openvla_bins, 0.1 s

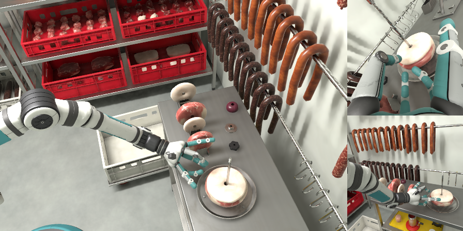R 108 188 1230, 91 41 -6, -18 52 84, 34, tips 0 -26 146, 102 -33 138, 15 20 145, -14 19 145, -101 -33 139. Base. Camera 1163, -6 -64 -77

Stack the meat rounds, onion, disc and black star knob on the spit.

116 118 130 145 126 137 73 128 128 128 129 128 127 127 126 129 128 128 128 128 128 128 128 128 128
